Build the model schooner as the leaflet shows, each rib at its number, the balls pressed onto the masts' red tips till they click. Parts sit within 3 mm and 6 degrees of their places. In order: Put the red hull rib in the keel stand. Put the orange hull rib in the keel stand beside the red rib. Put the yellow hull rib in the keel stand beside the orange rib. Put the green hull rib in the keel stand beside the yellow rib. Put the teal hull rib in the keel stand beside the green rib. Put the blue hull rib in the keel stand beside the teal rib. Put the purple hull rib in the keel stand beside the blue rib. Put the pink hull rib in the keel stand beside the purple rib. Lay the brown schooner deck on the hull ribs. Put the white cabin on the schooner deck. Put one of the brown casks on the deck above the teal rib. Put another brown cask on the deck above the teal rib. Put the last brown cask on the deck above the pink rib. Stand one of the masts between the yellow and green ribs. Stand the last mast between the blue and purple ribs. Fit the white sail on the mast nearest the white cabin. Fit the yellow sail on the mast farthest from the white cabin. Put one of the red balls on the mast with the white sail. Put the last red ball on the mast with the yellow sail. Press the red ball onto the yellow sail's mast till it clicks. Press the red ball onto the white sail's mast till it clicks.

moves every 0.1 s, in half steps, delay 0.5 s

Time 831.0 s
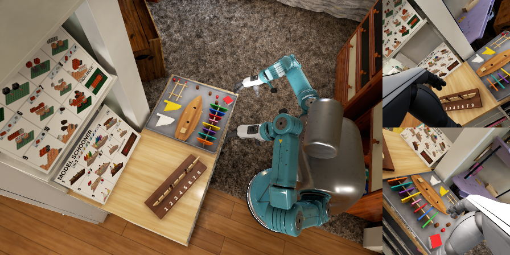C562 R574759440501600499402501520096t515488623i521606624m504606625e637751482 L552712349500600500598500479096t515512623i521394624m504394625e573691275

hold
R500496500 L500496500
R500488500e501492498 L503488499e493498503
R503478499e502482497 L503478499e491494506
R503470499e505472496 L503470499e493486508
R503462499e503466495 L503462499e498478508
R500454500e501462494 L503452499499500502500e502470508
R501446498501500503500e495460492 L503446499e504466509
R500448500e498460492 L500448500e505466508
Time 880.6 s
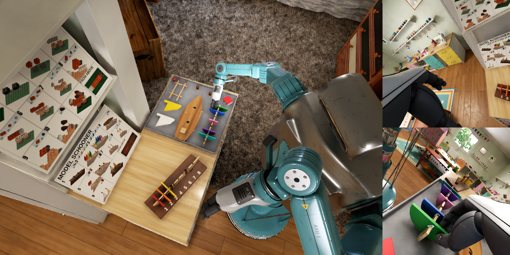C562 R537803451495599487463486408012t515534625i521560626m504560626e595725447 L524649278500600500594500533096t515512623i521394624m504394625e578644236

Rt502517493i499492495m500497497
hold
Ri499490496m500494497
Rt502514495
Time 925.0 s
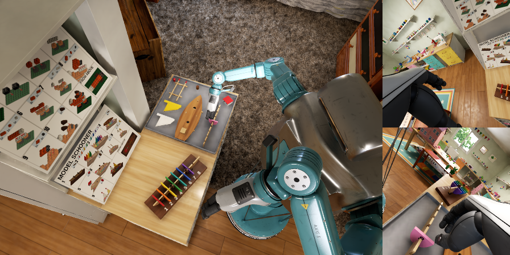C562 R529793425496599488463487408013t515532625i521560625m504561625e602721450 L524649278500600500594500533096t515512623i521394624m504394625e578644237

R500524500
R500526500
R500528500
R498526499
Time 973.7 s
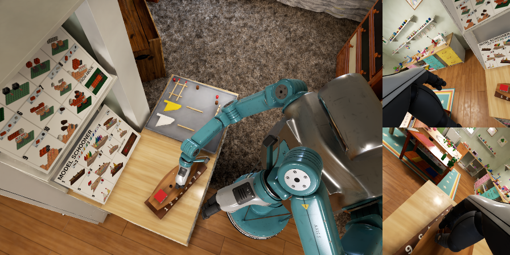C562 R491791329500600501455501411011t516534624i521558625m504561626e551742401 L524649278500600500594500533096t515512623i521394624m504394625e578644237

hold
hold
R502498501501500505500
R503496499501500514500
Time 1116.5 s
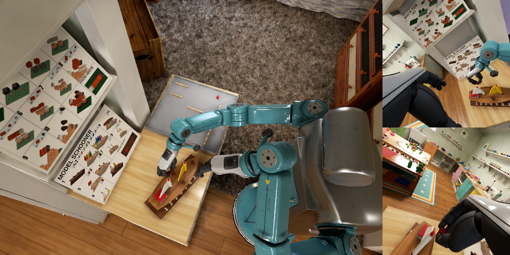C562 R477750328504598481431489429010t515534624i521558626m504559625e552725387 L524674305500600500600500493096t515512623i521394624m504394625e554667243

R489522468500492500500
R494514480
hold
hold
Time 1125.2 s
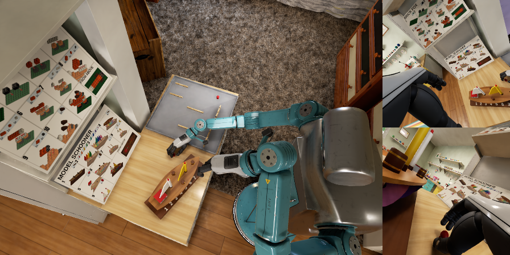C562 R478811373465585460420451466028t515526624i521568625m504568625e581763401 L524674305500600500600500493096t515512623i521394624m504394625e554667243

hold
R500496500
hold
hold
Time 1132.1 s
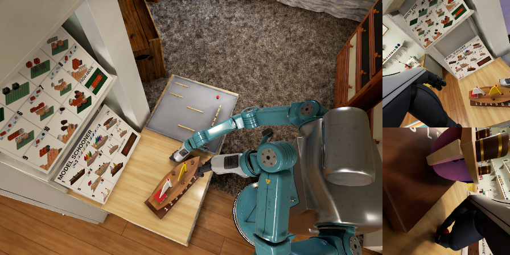C562 R477814374455582535440501420003t515534625i515560626m506544574e577759403 L524674305500600500600500493096t515512623i521394624m504394625e554667243

Rm500500497
Rm500500497
Ri500495498m500500497
Rt501507498i500494498
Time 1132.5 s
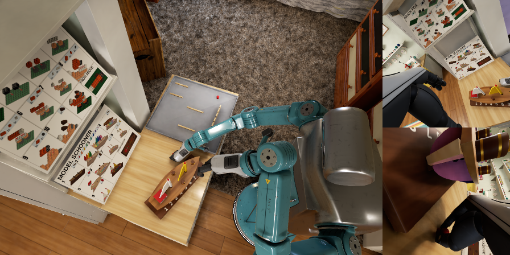C562 R477814374454582535440501420002t515535625i516559626m506544572e577759403 L524674305500600500600500493096t515512623i521394624m504394625e554667243

Ri501493498m500500498
Rt501505499i501496499
hold
Rt501505498i501495498
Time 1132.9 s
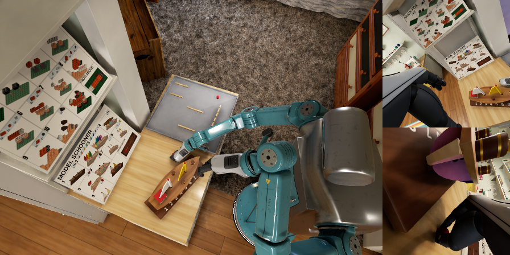C562 R477814374454582535440501420002t515534625i516559626m506544569e577759403 L524674305500600500600500493096t515512623i521394624m504394625e554667243

R500500500m500500501
hold
R500484500t501505499
R500456500500498500500i500496499
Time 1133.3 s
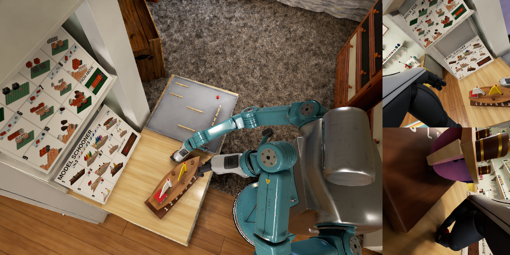C562 R477814374455582535440501420002t515534625i516559626m506544566e577759403 L524674305500600500600500493096t515512623i521394624m504394625e554667243

R500426496500490500500
R500406488500480500500
R500396477500474500500i501494499
R501396463498470499500t501506498i501493498m500500499
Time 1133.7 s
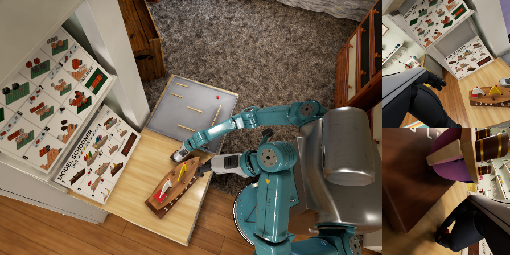C562 R477814374455582535440501420003t515534624i516559625m506544567e577759403 L524674305500600500600500493096t515512623i521394624m504394625e554667243

R500402451499468497500t501507498i501492498
R499408441501468498500t501508497i501492497m500500498
R499416429500470500500t501507498i501493498m500500497
R499424420500470500500t500504499i500496499m500500499
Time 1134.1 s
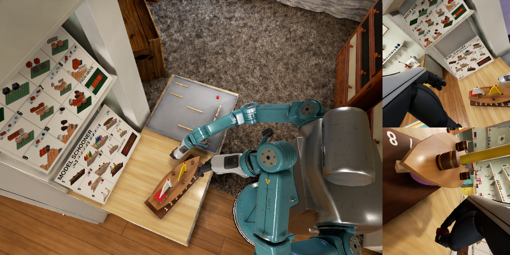C562 R477803373453582533444501417003t515534624i516560625m506544567e576755408 L524674305500600500600500493096t515512623i521394624m504394625e554667243

R498430415498470499500m500500501
R497436412498468499500
R497442409500470500500m500500502
R498446407500472500500
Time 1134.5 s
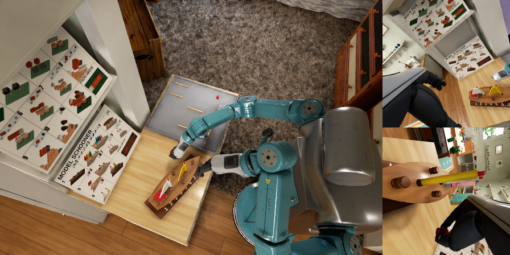C562 R477779362447582521465501406002t516535624i516559626m506544566e570746411 L524674305500600500600500493096t515512623i521394624m504394625e554667243

R499458417500476500500
R499480436500484500500
R499496460
R499500483
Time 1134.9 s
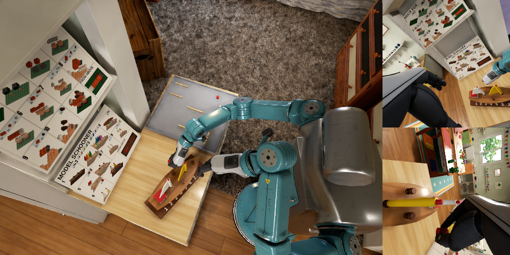C562 R476764344444582508487500401002t516535624i516559626m506544566e561739403 L524674305500600500600500493096t515512623i521394624m504394625e554667243

hold
hold
R501502498499512502500
R499504497497524505500
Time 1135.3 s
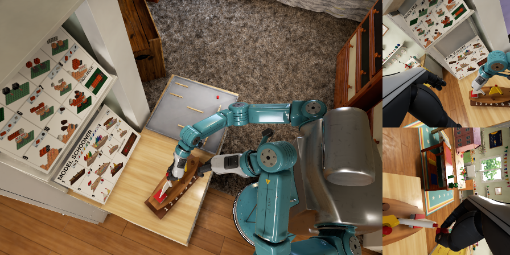C562 R476756328443582498503501400002t515535624i516559626m506544567e555733391 L524674305500600500600500493096t515512623i521394624m504394625e554667243

R500506496494528506500
R500504496495530504500
R498504496497530505500
R499502495496530507500
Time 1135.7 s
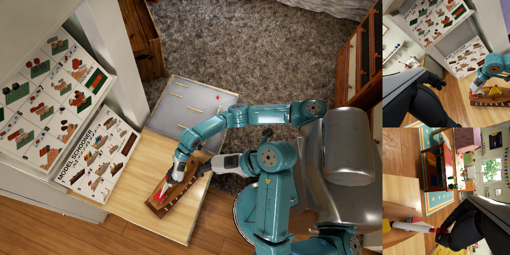C562 R476756324443582498505501400002t515535624i516559626m506544567e555732390 L524674305500600500600500493096t515512623i521394624m504394625e554667243

R500504496496530507500
R500504496497528505500
R499502497498518503500
hold
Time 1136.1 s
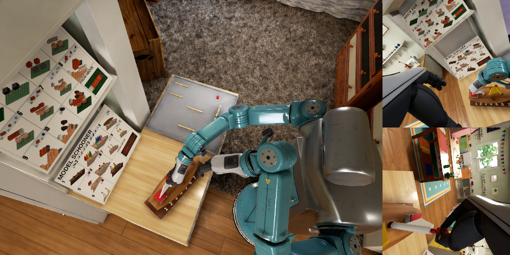C562 R476757324441581505489498401002t515535624i516559626m506544567e556736391 L524674305500600500600500493096t515512623i521394624m504394625e554667243

hold
hold
R500502500504500498500
R500502500507500497500
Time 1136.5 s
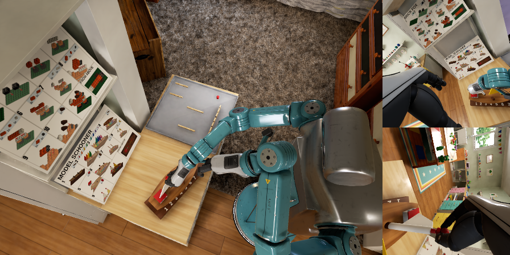C562 R476757324440578518465495406003t515534624i516559626m506544567e557739388 L524674305500600500600500493096t515512623i521394624m504394625e554667243

R500502500505500499500
hold
hold
hold
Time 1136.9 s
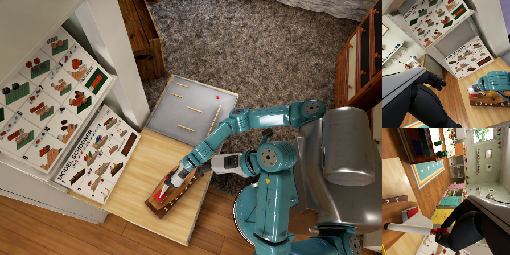C562 R476758323441578519462494408003t515534624i516559626m506544567e557740388 L524674305500600500600500493096t515512623i521394624m504394625e554667243

R500502500
R500504500
R500504500
R500504500502500501500
Ri501494498
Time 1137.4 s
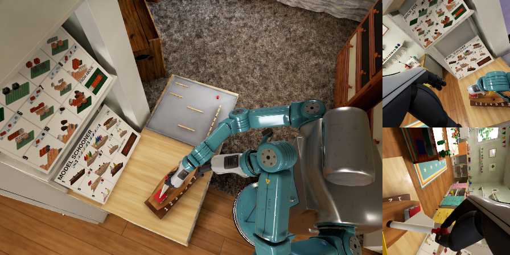C562 R476758324441578522462498407003t515534624i516559626m506544567e557739387 L524674305500600500600500493096t515512623i521394624m504394625e554667243

R501502498
hold
hold
hold
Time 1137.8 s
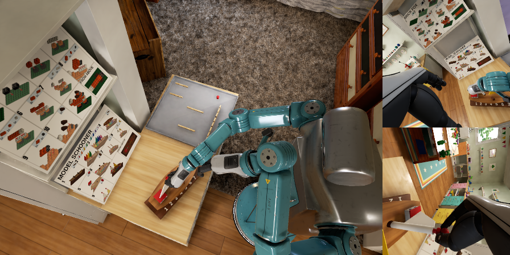C562 R476759324441578522462498407003t515534624i516559626m506544567e557739387 L524674305500600500600500493096t515512623i521394624m504394625e554667243

R500502500
R500504500
R500506500
R500506500
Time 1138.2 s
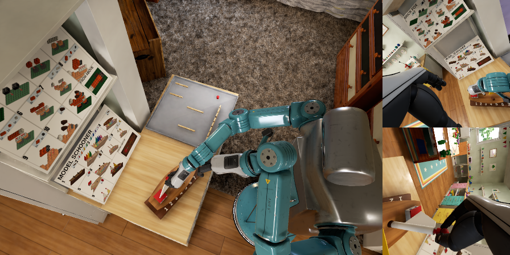C562 R476759323441578522462498407003t515534625i516559625m506544567e557739387 L524674305500600500600500493096t515512623i521394624m504394625e554667243

hold
hold
Rt500504499i500497499
Rt500501500i500499500
